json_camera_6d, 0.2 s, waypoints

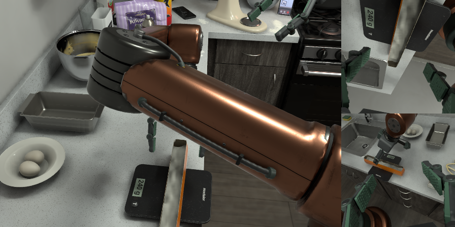R 244 -227 834, -75 66 9, -47 -62 62, 96. L 15 88 814, -8 99 10, 99 9 -9, 110. Camera 739, 1 -77 -64
{"right": {"position": [0.244, -0.227, 0.834], "rotation": [-0.463, -0.422, -0.780, -0.475, -0.625, 0.620], "gripper": 0.096}, "left": {"position": [0.015, 0.088, 0.814], "rotation": [0.100, -0.093, 0.991, 0.991, 0.093, -0.092], "gripper": 0.110}}

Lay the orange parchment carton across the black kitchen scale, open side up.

{"right": {"position": [0.244, -0.227, 0.834], "rotation": [-0.464, -0.422, -0.779, -0.475, -0.625, 0.620], "gripper": 0.096}, "left": {"position": [0.018, 0.052, 0.796], "rotation": [0.100, -0.091, 0.991, 0.992, 0.091, -0.092], "gripper": 0.110}}
